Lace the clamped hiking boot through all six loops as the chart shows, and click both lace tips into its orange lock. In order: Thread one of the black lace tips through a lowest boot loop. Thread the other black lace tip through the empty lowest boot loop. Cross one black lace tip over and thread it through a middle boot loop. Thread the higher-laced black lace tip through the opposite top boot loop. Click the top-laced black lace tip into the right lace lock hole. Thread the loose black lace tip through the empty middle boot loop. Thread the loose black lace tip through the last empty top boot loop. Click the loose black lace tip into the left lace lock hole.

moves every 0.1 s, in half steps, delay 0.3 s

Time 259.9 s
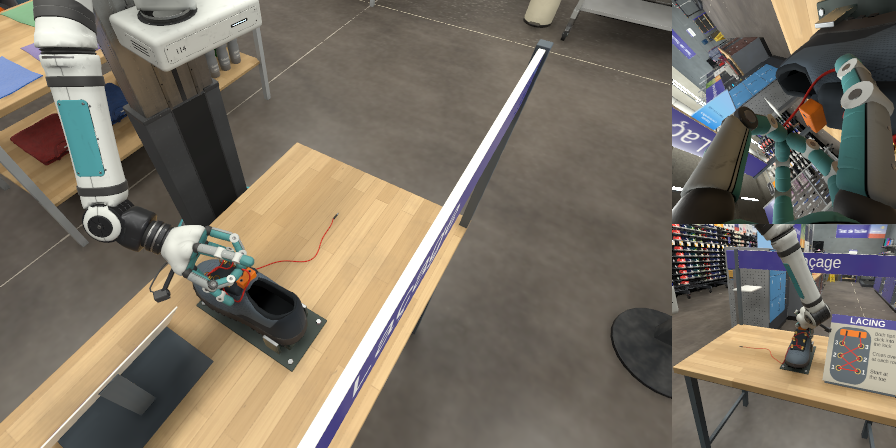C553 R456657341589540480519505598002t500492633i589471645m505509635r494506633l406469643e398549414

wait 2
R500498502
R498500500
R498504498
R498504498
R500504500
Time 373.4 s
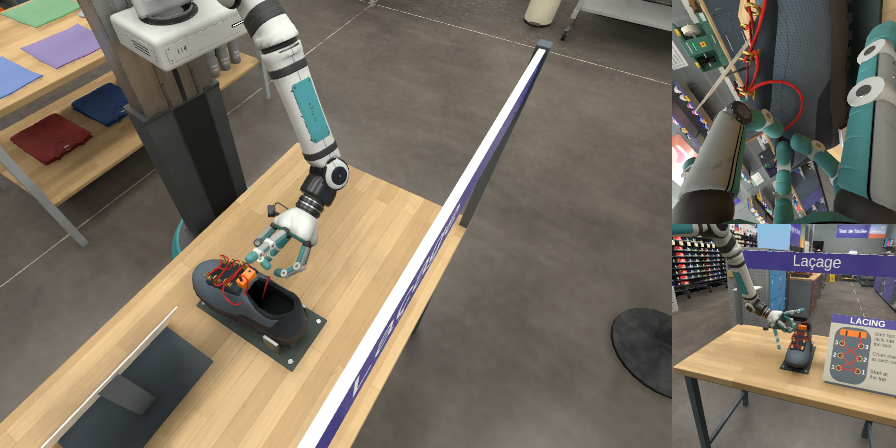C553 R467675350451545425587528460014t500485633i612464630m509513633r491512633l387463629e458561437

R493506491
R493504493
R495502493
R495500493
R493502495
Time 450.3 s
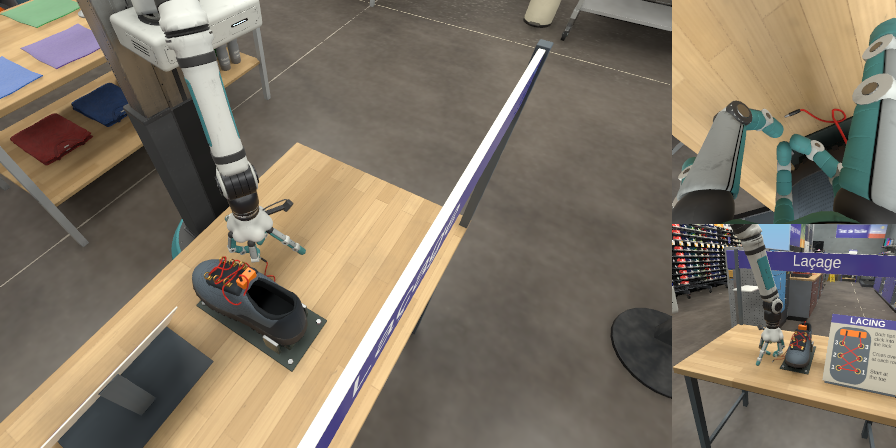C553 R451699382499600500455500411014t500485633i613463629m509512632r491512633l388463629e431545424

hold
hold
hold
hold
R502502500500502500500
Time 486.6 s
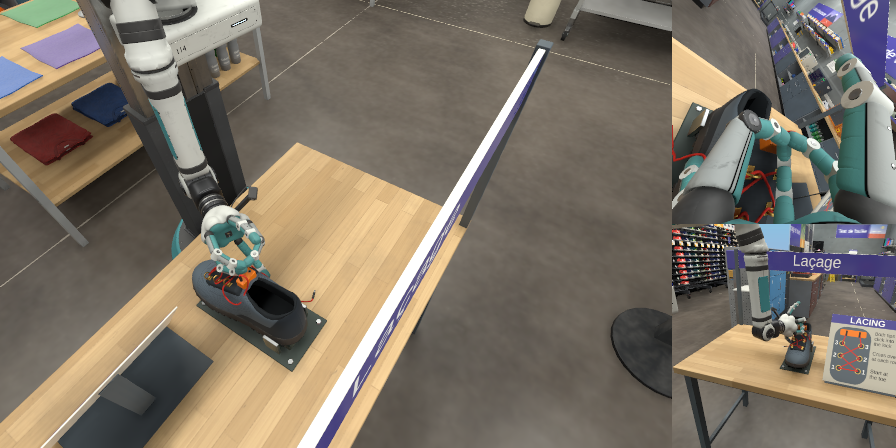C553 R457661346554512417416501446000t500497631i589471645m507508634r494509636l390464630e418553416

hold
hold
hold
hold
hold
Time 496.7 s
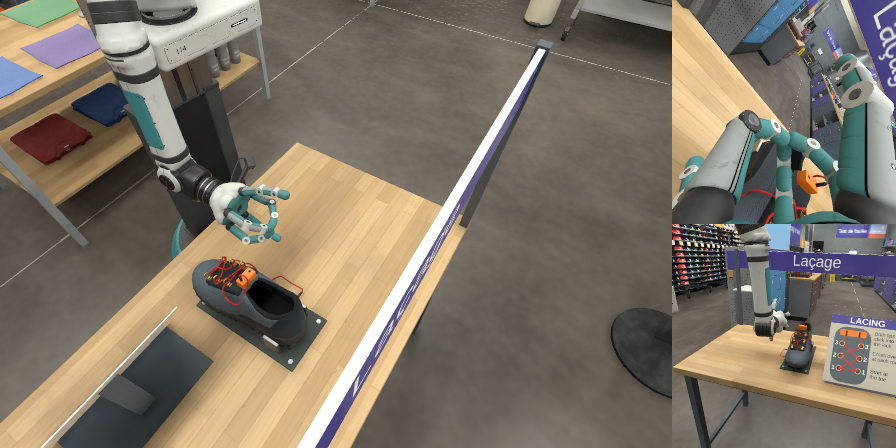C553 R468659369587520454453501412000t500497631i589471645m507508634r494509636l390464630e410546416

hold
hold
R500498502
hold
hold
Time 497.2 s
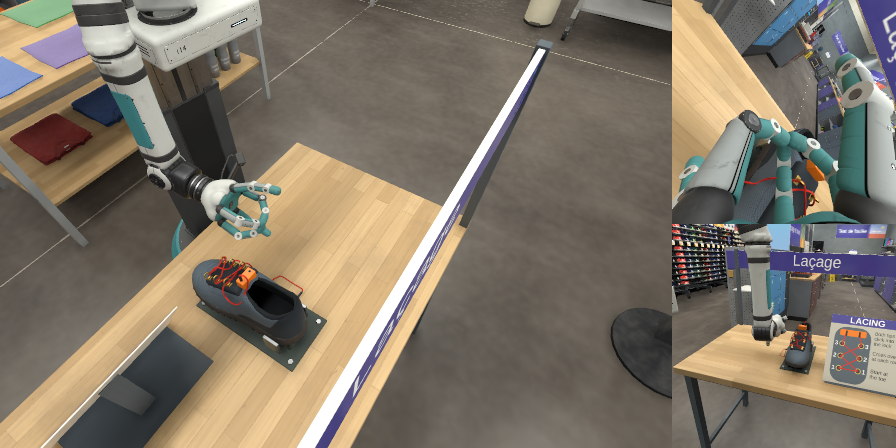C553 R463661374588523458457501410000t500497631i589471645m507508634r494509636l390464630e406546416

R499498504498498502500
R501500506497494504500
R501502508495488507500
R503504509492482511500
R504506513492476515500
R506506515489472519500
R507506517489468520500
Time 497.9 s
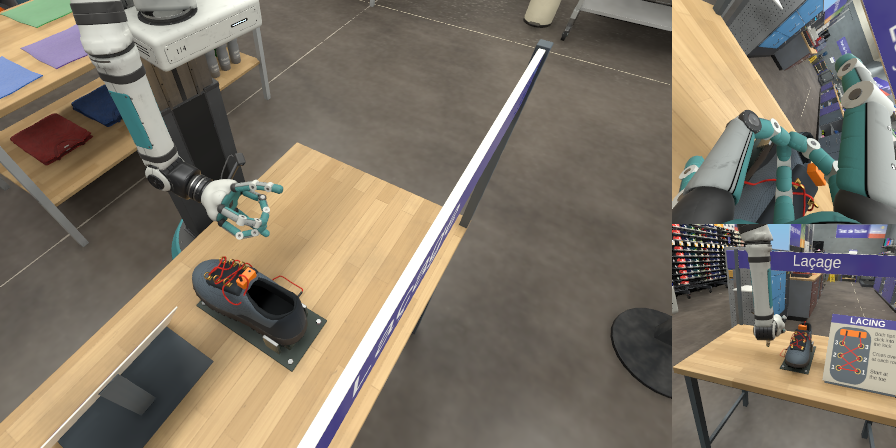C553 R464662375590525463463496407000t500497631i589471645m507508634r494509636l390464630e406546416

R507506517489468520500
R507504517489468519500
R507506517489468519500
R508506515489470520500
R507506517489470520500
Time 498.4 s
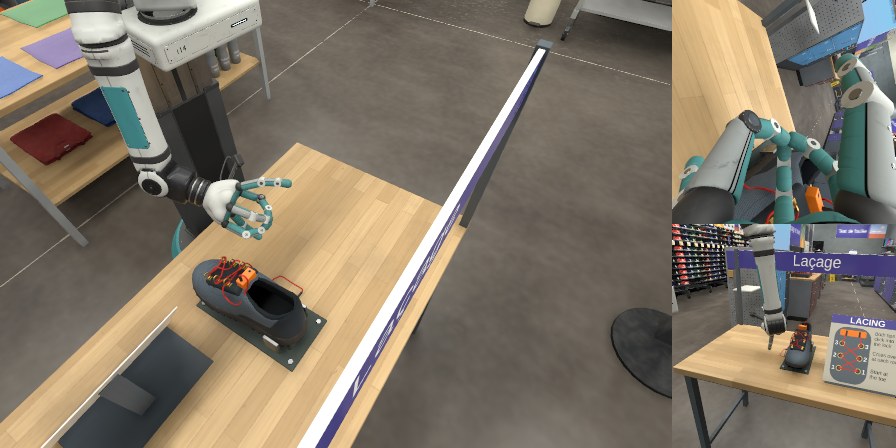C553 R466665379591538485491483402000t500497631i589471645m507508634r494509636l390464630e405543417

R507506517489470520500
R507508517489468519500
R506508515487468518500
R506508513487468518500
R504512511487468516500
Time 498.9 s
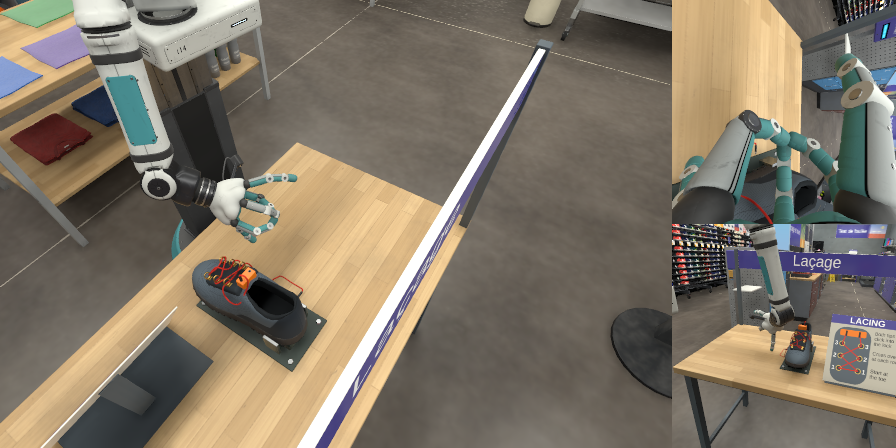C553 R468667384585552503520474405000t500497631i589471645m507508634r494509636l390464630e408540419

R503514509486468514500
R500516510486466514500
R501516508486466514500
R501516506486468512500
R501516508488468512500
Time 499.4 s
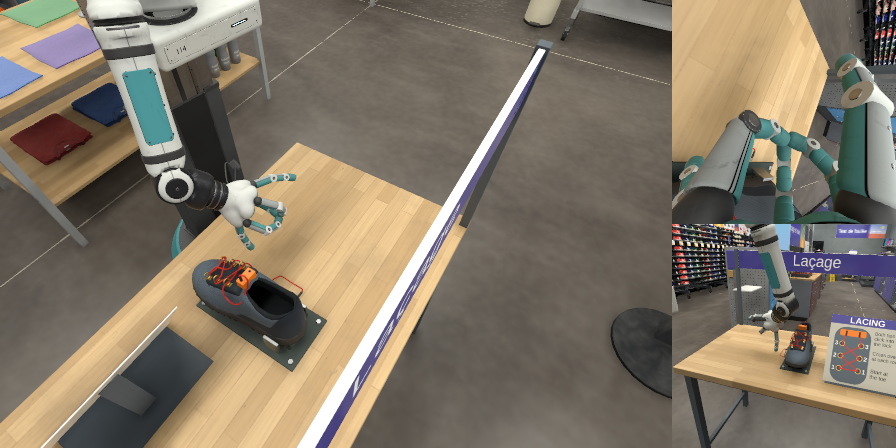C553 R469671387571567521553468422000t500497631i589471645m507508634r494509636l390464630e413539420

R501516508488466514500
R501516508486466514500
R501516508486468514500
R501516508486468512500
R501516508486466512500
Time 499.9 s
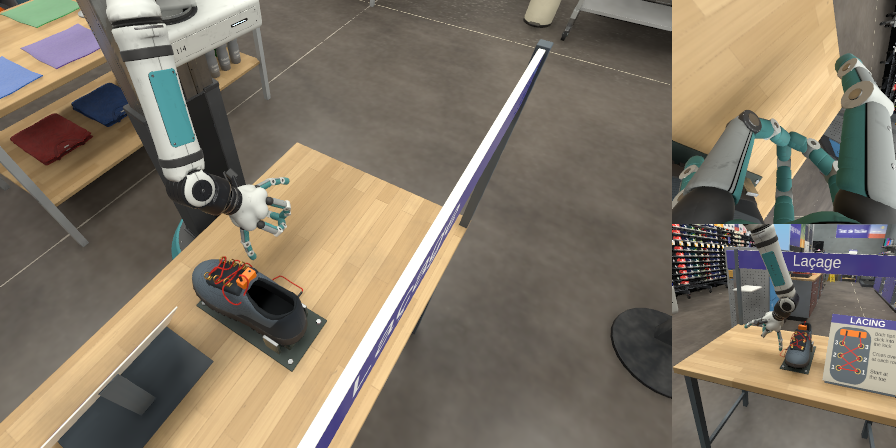C553 R469676389556577531576467444000t500497631i589471645m507508634r494509636l390464630e418541421

R501516508486466514500
R501518508486468514500
R501522508488466512500
R499528504488466512500
R496532501490466513500
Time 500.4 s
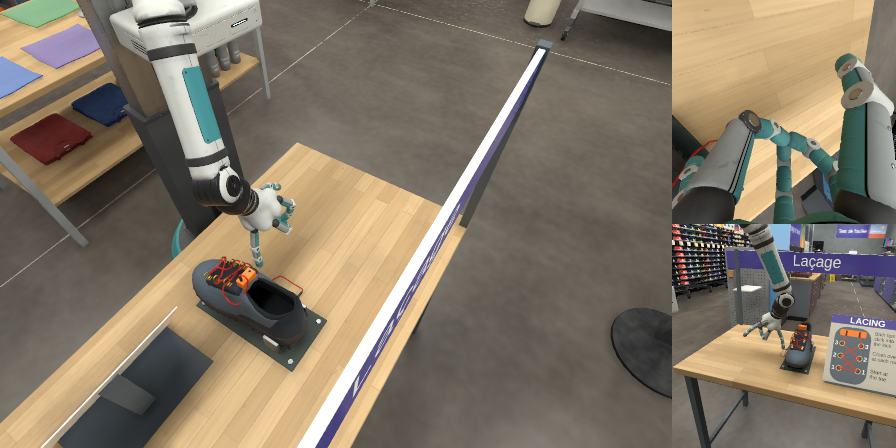C553 R468681391535587535593472475000t500497631i589471645m507508634r494509636l390464630e425542422

R496532499490466513500
R496534499490466513500
R496530499492470511500
R496526501493476509500
R498516502495484507500
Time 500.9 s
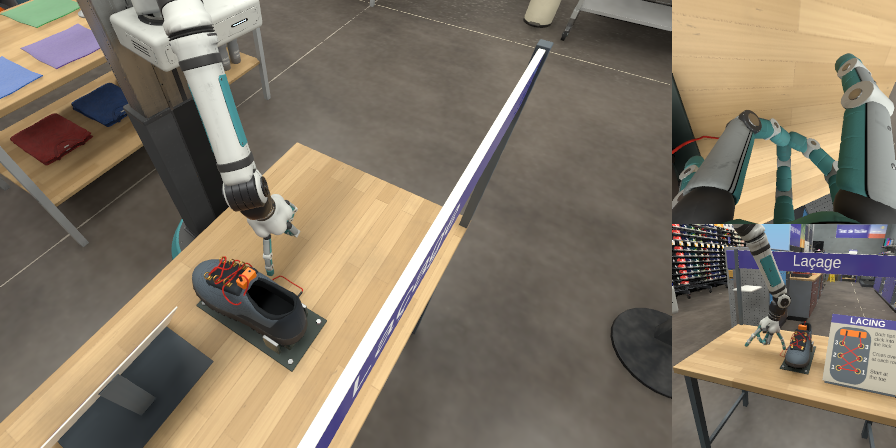C553 R467690391512594533598483512000t500497631i589471645m507508634r494509636l390464630e433548423

R498508502497490506500
R498502500
hold
hold
R498504502
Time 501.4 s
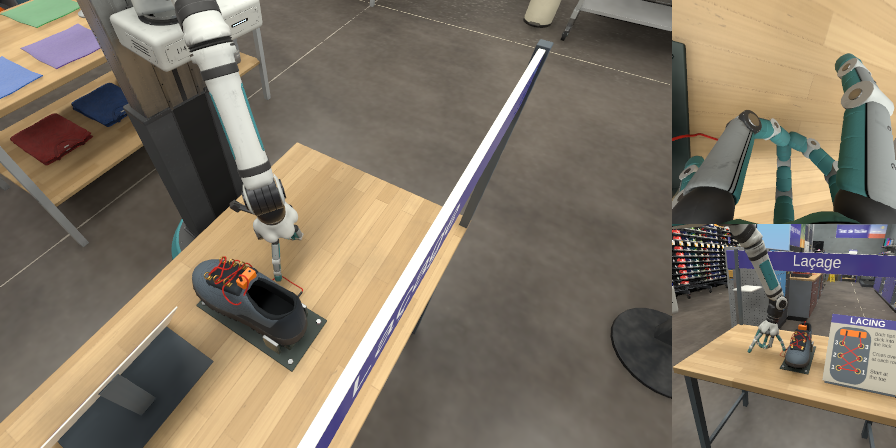C553 R467696391500595530595491529000t500497631i589471645m507508634r494509636l390464630e437553424

R498510502498500498500
R497518504
R497522506
R498518512500498500500
R501510520498494500500
R501506531498492500500
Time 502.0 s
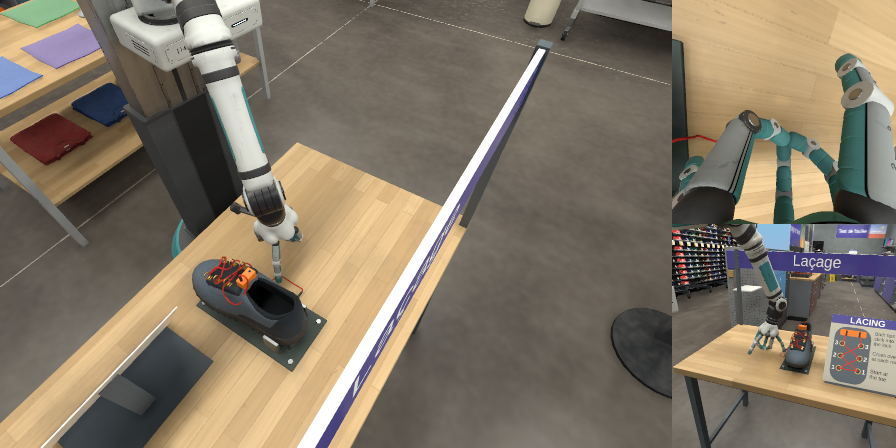C553 R466698391501596529595490529000t500497631i589471645m507508634r494509636l390464630e438554423

R502502537498492500500
R502498537498494500500
R502498537498492500500
R496500536498490500500
R490500535500488500500
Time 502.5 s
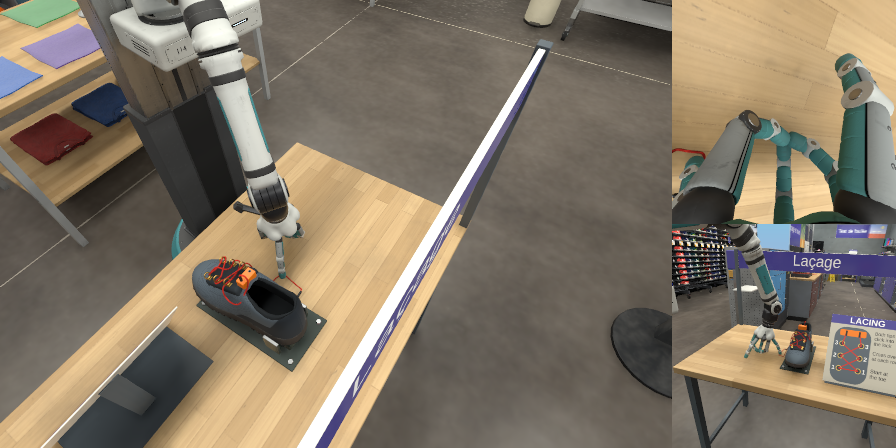C553 R467702397499596528594491534000t500497631i589471645m507508634r494509636l390464630e440554425

R479500531500484500500
R471500528498482500500
R466498525498480500500
R464498521500480500500
R465500519500482500500
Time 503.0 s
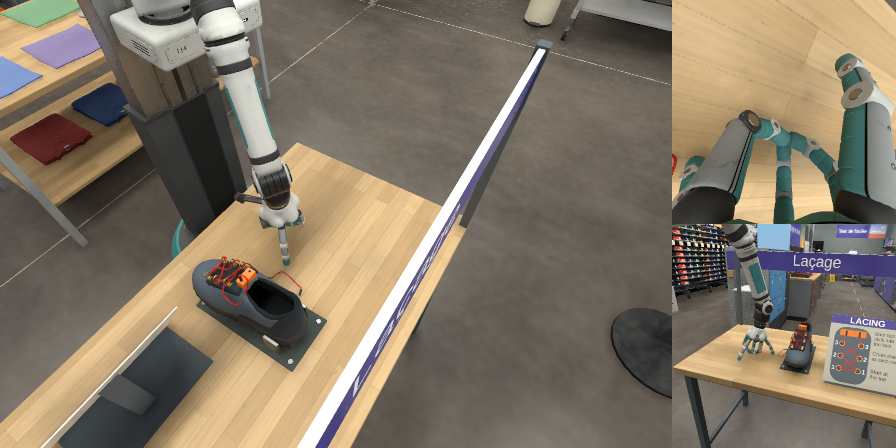C553 R465702406496596527590491544000t500497631i589471645m507508634r494509636l390464630e442550427

R465500519498482500500
R461500518498482500500
R461500516500482500500
R460500512500484500500
R460500510498486500500
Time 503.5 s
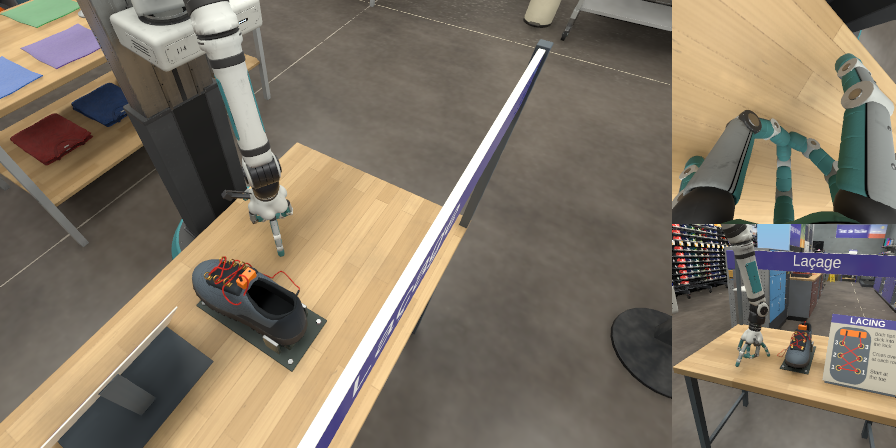C553 R456702412492597524580491559000t500497631i589471645m507508634r494509636l390464630e440547428

R460498510498486500500
R458498508500488500500
R459500506500488500500
R459500506498488500500
R459500506498486500500
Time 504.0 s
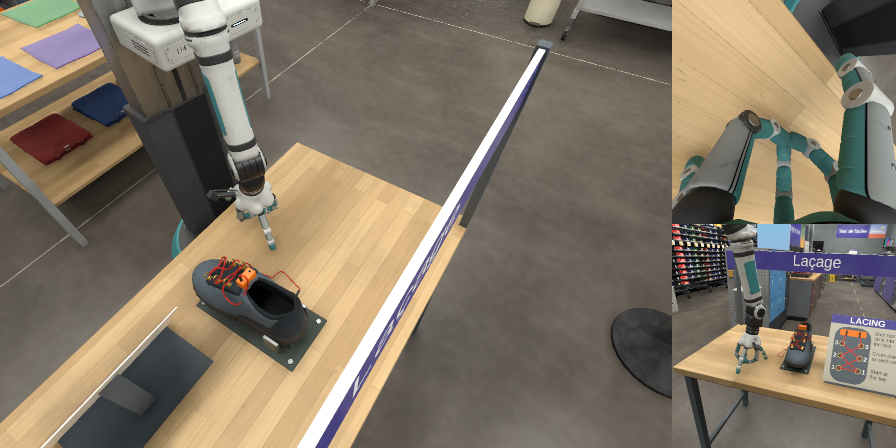C553 R446703414490597522572492569000t500497631i589471645m507508634r494509636l390464630e437544427

R461500506500488500500
R469500505500490500500
R477498503500492500500
R488498502
hold
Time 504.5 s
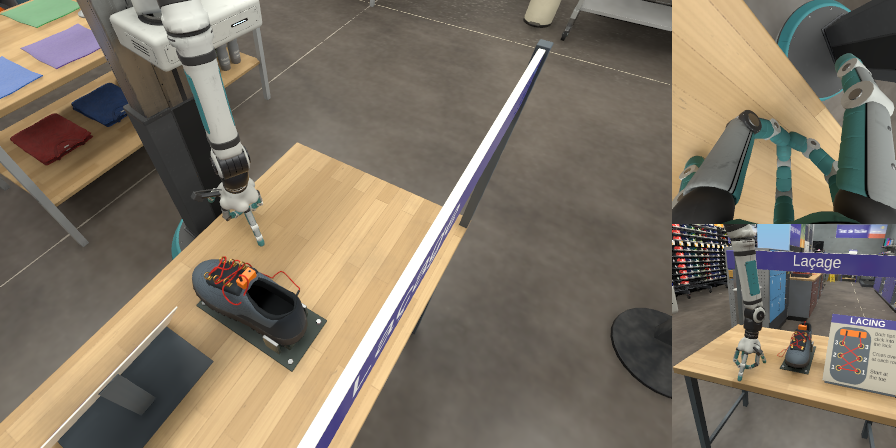C553 R434703416487597520562492578000t500497631i589471645m507508634r494509636l390464630e432543425

hold
R502496502498504500500
R504494501498508500500
R506492499496514501500
R509488497496522501500
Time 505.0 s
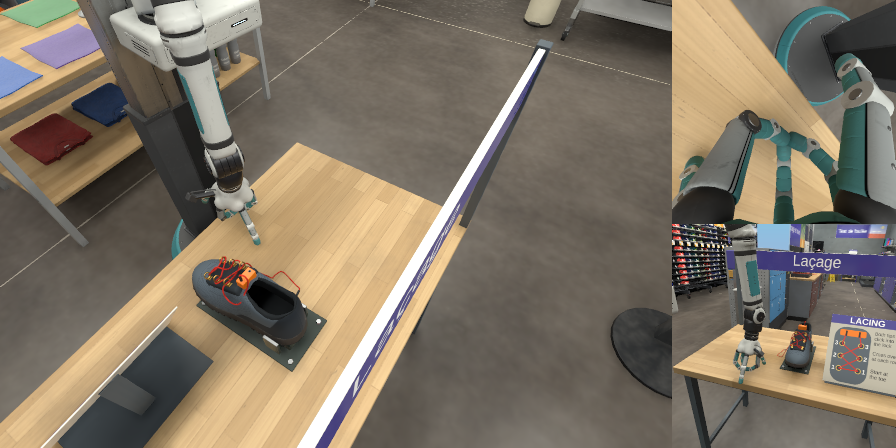C553 R432703416487597520559492580000t500497631i589471645m507508634r494509636l390464630e430543424

R512484498494528501500
R514484498493530503500
R510490500496520501500
R504494499498508500500
hold
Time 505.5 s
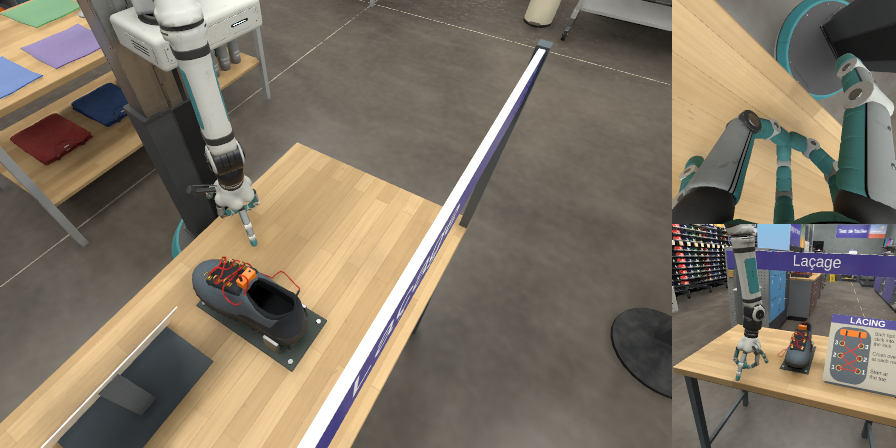C553 R434701415489598518572495570000t500497631i589471645m507508634r494509636l390464630e430540426

hold
R506492501498516502500t500495502i519494488m498499499r502498497l501500502
R514484498494530501500t500491502m500502499r500500497
R519480497492536501500t500488502m502505499r497504498l501500501
R517482497491536503500t500491501i509497493m502505499r498504498l497499498
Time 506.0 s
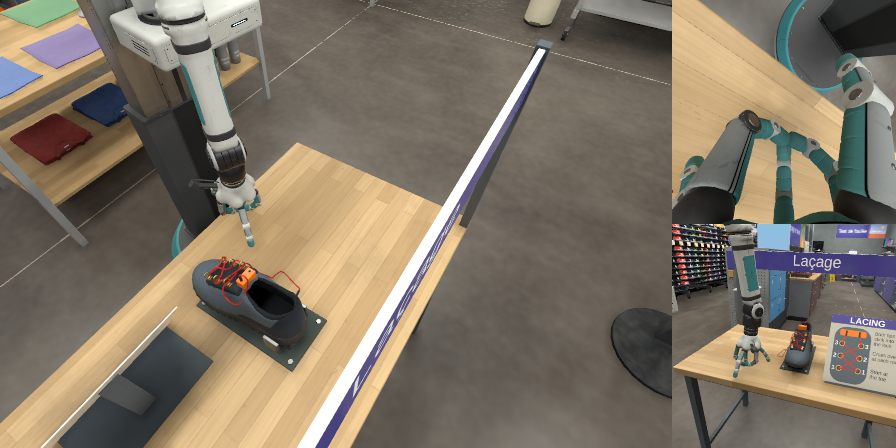C553 R436699415490598517578497563000t500497631i589471645m507508634r494509636l390464630e431539427

R517484495493536503500i506498495
R519486495494536501500i505498496
R520488491494538501500
R520492489494538501500
R520494487496536501500
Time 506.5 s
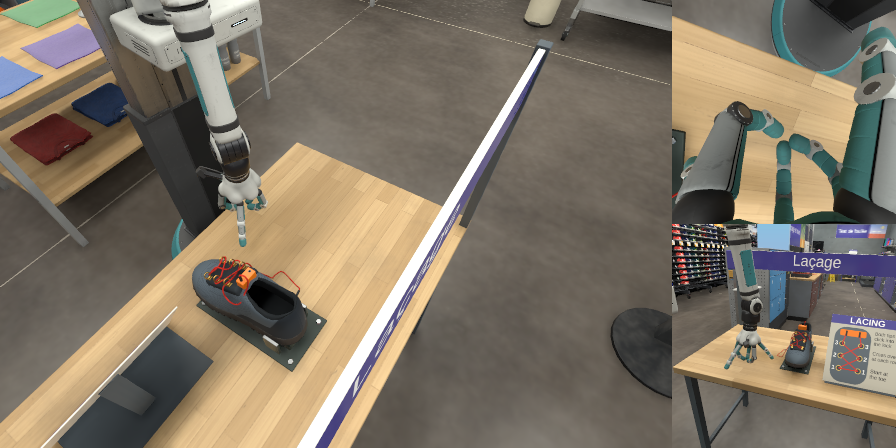C553 R440695414493599514593502535013t500485633i609465632m508512633r492512633l387463629e432535429

R518496487496536501500
R521496485495538503500
R521496485495538503500
R520496487496536501500
R520496487494536501500
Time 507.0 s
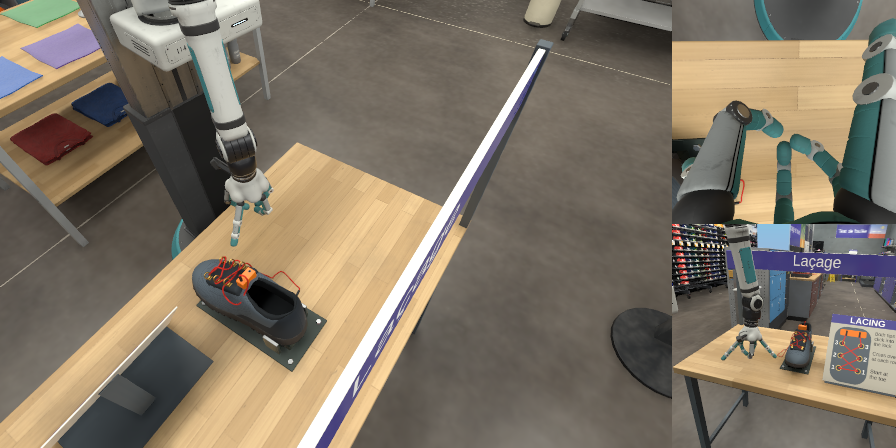C553 R446693411495599511600504505014t500485633i613463629m509512633r491512633l387463629e434534431

R521496485494536501500
R521498485496536501500
R521498485496536501500
R520496487496536501500
R518496487496538501500
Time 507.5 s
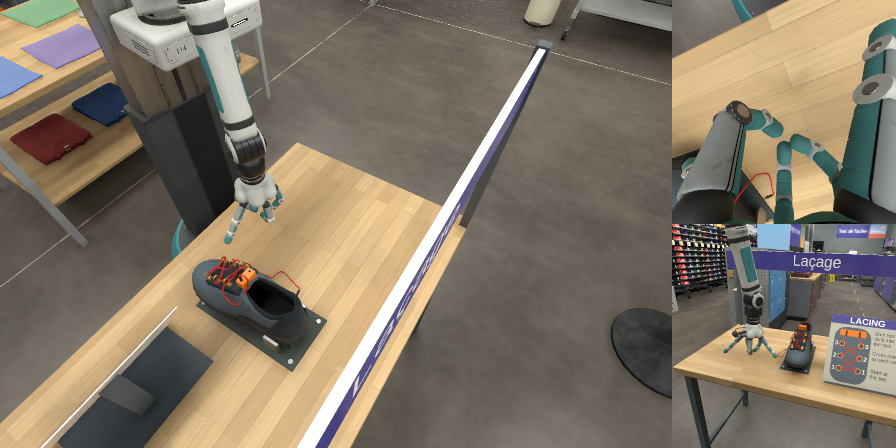C553 R452693407496600508595506469014t500485633i613463629m509512633r491512633l387463629e436535432

R517498484496538501500
R517500482496536501500
R517502482496536499500
R515502480498536500500
R513500480498538500500
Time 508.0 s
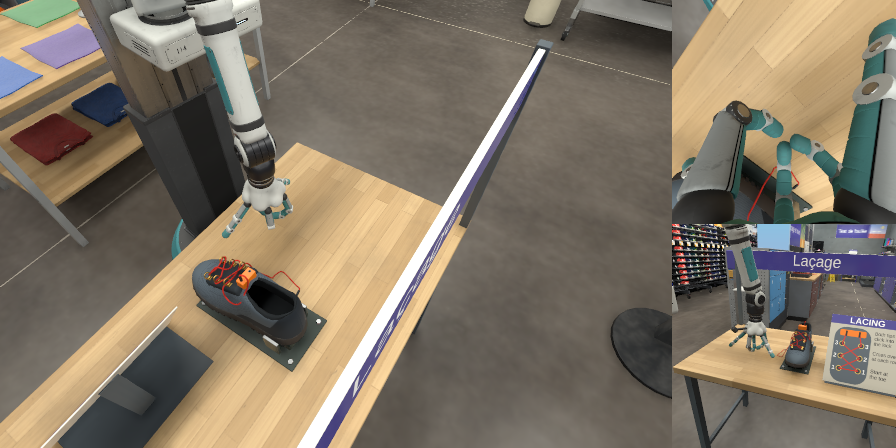C553 R458692402497600505576506436014t500485633i613463629m509512633r491512633l387463629e438536432

R515500480498538500500
R515502482498536500500
R515502482498536500500
R515502480496538499500
R513502480496538501500
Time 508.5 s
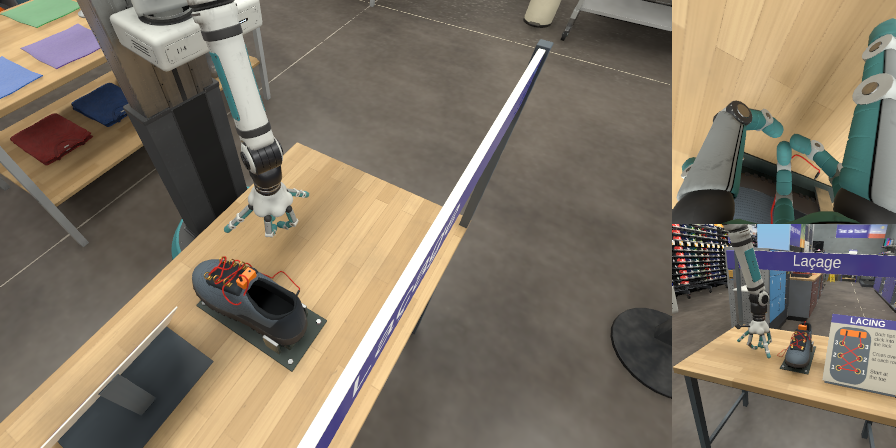C553 R463693397498600504549504413014t500485633i613463629m509512633r491512633l387463629e439539432

R513502480498536500500
R515502482498536500500
R513502480498538500500
R512504478498538500500
R510508473498536500500
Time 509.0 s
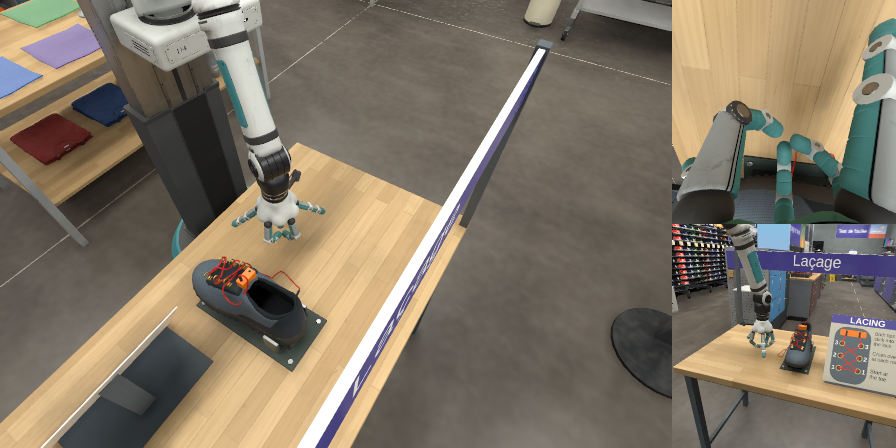C553 R467694392498600502520502402014t500485633i613463629m509512633r491512633l387463629e441542431

R507512467498536500500
R504516464498536500500
R502520462498536500500
R502520462498538500500
R502520462498538500500
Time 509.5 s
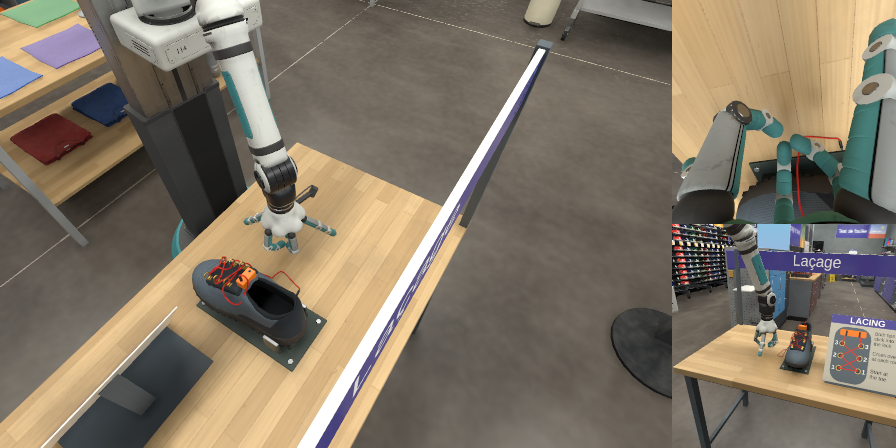C553 R471696385499600501485501401014t500485633i613463629m509512633r491512633l387463629e442547429

R502518462498536500500
R499516467500530500500
R500514474498524500500
R501510482498518500500
R500504490498510500500
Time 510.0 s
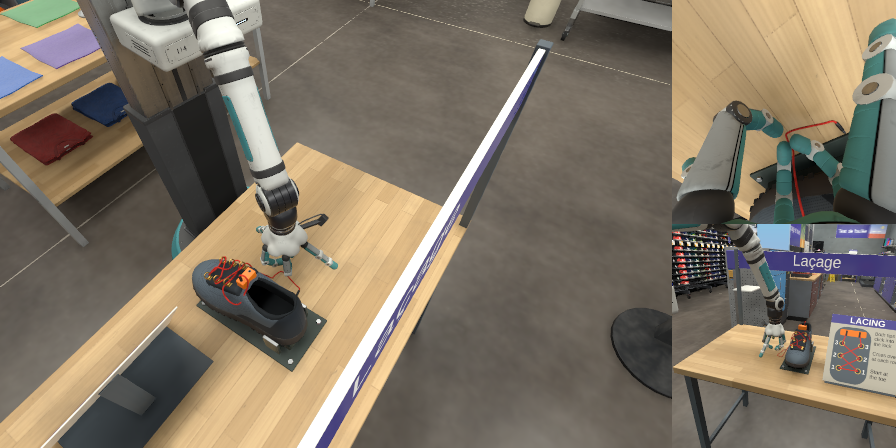C553 R472702374499600501449500414014t500485633i613463629m509512633r491512633l387463629e441557424

R499500496
R498498500500502498500
hold
R500498500500500500500
hold
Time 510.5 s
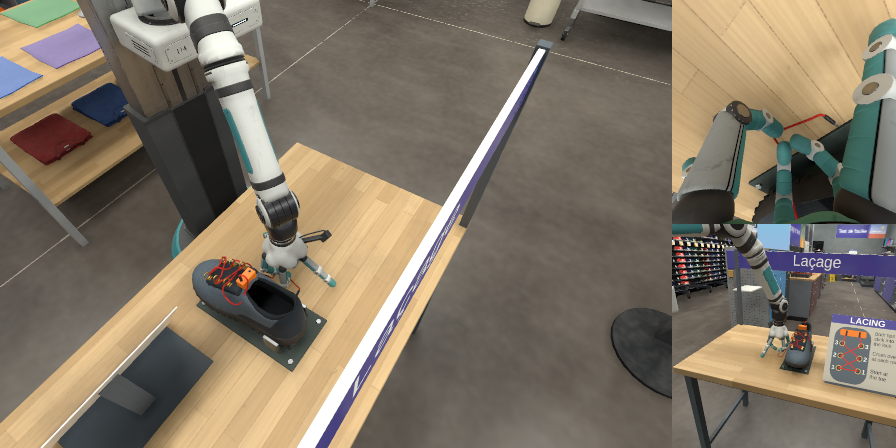C553 R472705369499600500437499422014t500485633i613463629m509512633r491512633l387463629e440561423

hold
R496504499
R492510497
R492514497498500498500
R494516497
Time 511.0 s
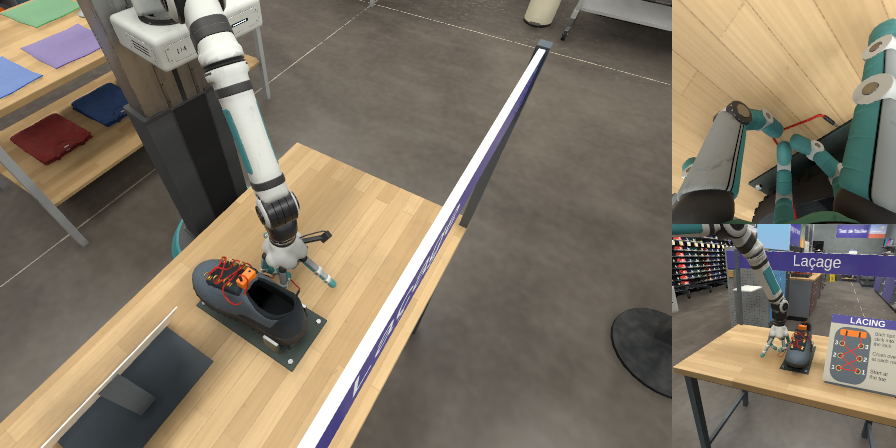C553 R472705369499600500437500423014t500485633i613463629m509512633r491512633l387463629e440562423

R496514499
R498510500
hold
R498500502
hold
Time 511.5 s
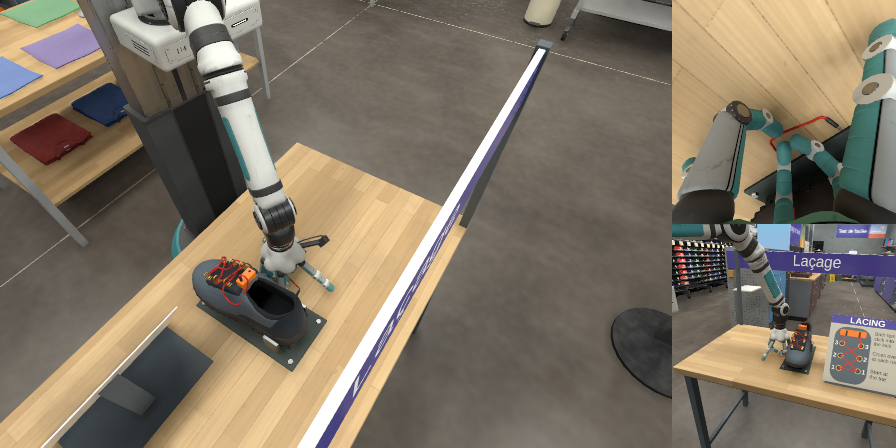C553 R471708368500600500437500423014t500485633i613463629m509512633r491512633l387463629e440565422

hold
hold
Rt500504500m498497500r502497500
Rt500505500m497496500r503496500
Rt500505500m497495500r503496500
Rt500505500m497495500r503496500
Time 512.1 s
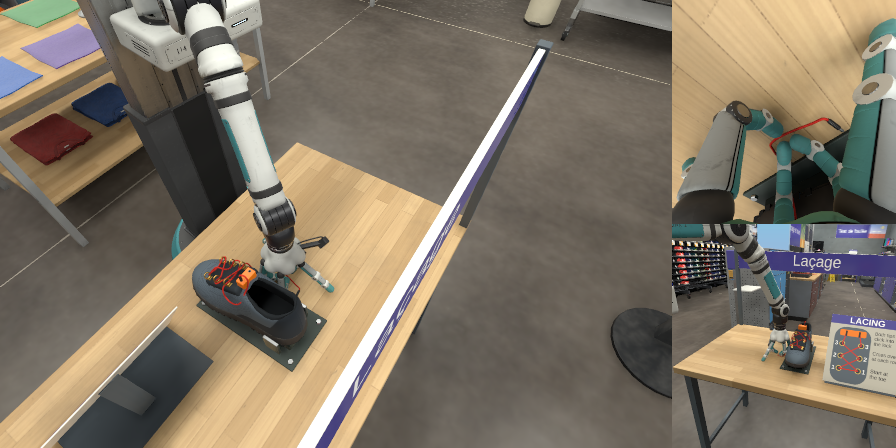C553 R471710368500600500437500423014t500485633i613463629m509512633r491512633l387463629e440566422

Rt500505500m496495500r504495500
Rt500505500m495494501r504495501
Rt500505500m494494500r505495501
Rt500506500m494495499r506494499
Rt500507499m494495497r507495497
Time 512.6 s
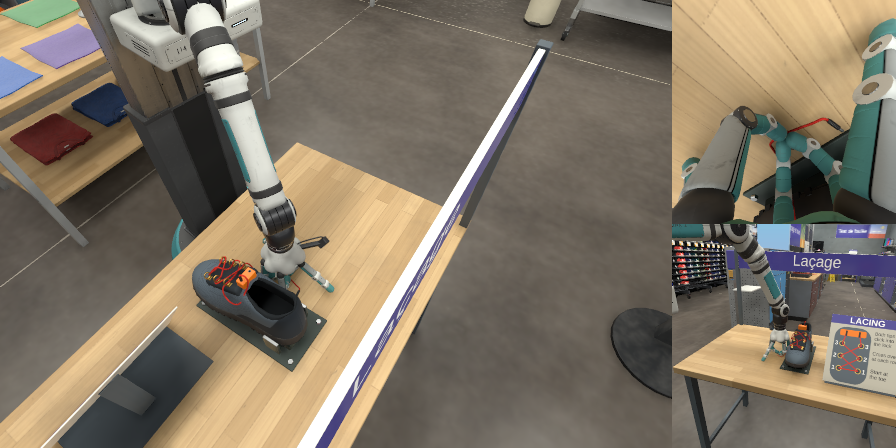C553 R471710368500600500437500423002t500492633i613463629m507507634r494507634l387463629e440566422

Rt500504496i499500501m495497496r506496496l501500501
Rt500506494i496501504m493494494r507494494l504501503
Rt500506493i494502505l507503507
R499500504i494502506
R501494506i494502505l506502505
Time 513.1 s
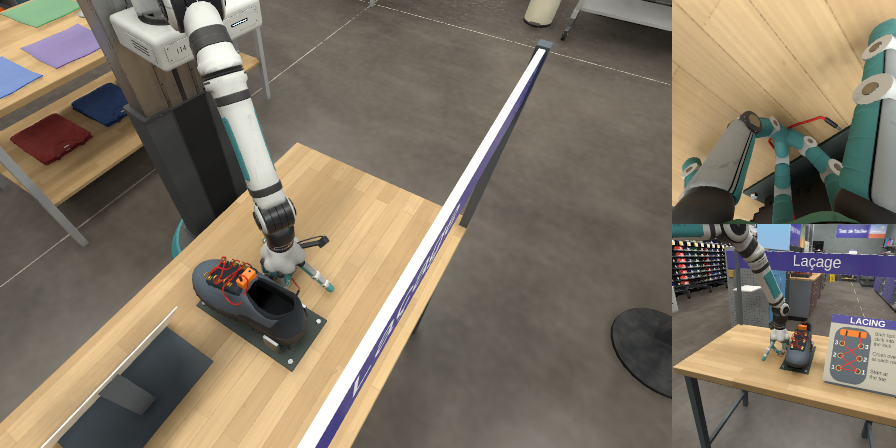C553 R471709368500600499437500423000t500495636i613463629m506504637r494504637l387463629e440565422

R503484509i494502505l506502505
R504476511i494502505r508494494l506502505
R506478513i494502504l506502504
R506482513i497501502l503501502
R502488510t500504496i501500500m494497496r506497496
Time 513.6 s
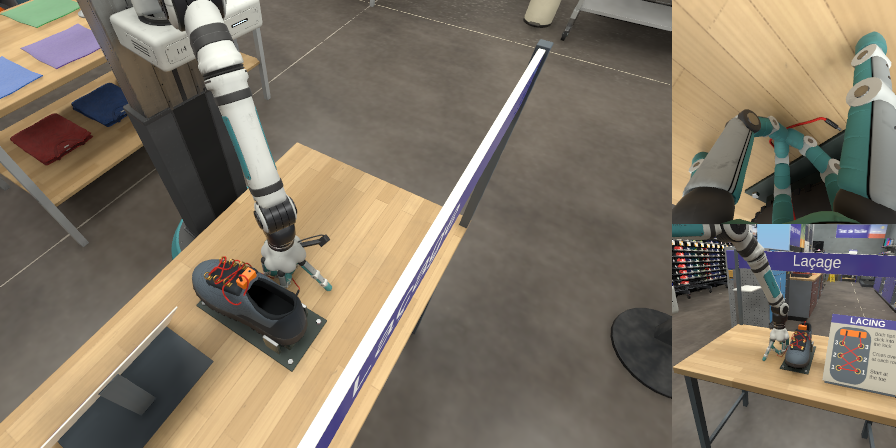C553 R471708368500600500437500422000t500494635i605466636m506504637r494504637l395466636e440564422

Rl498499499
Ri504499497l497499497
Rt500504497i506498495m495498497r505497497l495498496
Ri508498494l494498495
Ri508498493
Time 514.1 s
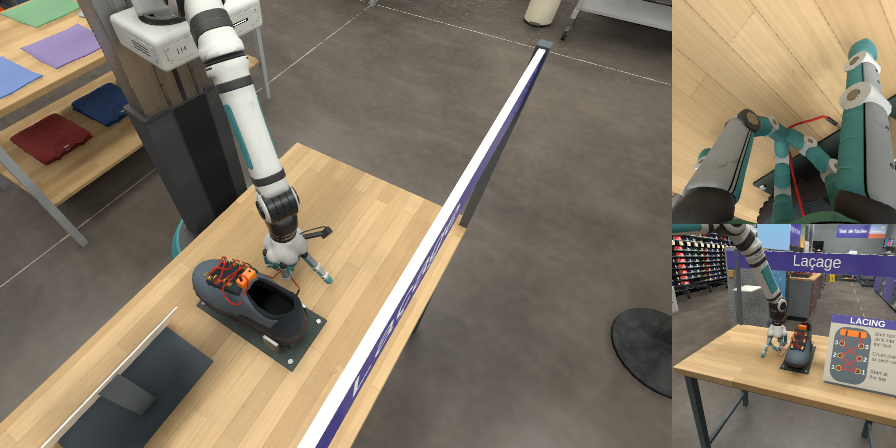C553 R473704371500600500437500423000t500494635i602467639m506504637r494504637l400468640e441560424

Rt500503497i506498495
Rl498499498
Ri500500499
Ri500500499
Ri500500499
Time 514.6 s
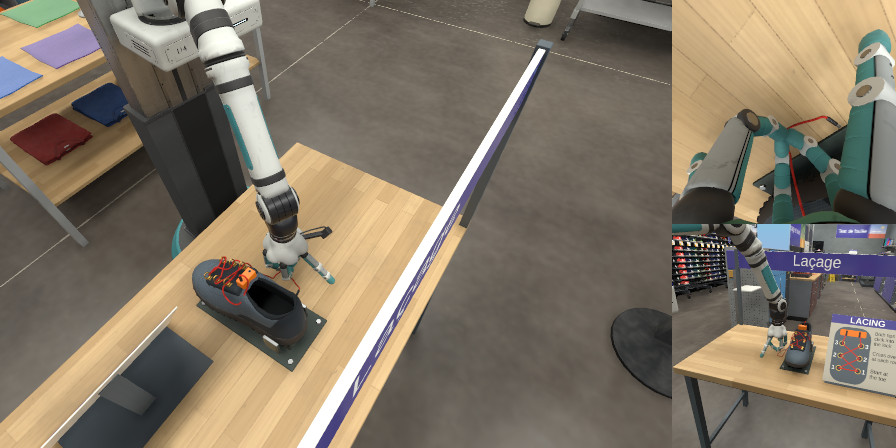C553 R473704371500600500437500423000t500494635i608465633m506504637r494504638l394465635e441560424

Ri499500501r504497496
Ri499500501m496498496
Rl500500501
Rt500503497i499500501
Ri499501501m496497497l501501501
Rt500503497i498501502
Ri497501502
